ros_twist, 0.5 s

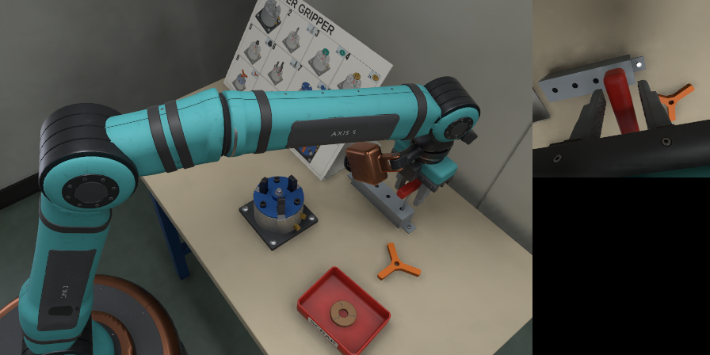R 823 -145 99, -1 0 -100, 16 -99 0, 40. Camera 324 -507 840, 27 55 -79, 90 -44 0

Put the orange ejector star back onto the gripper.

twist: {linear: {x: -0.003, y: -0.003, z: 0.127}, angular: {x: -0.01, y: 0.01, z: 0.10}}
gripper: {position: 0.040}
